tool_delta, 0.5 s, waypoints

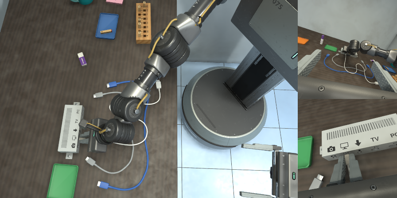R -230 894 165, -70 71 2, 3 0 100, 10. L 258 657 41, -99 7 13, 12 -13 98, 110. Camera 924, 1 94 34, 100 -1 0

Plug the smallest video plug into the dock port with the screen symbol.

R502500502500502500490 L499499502500500500500
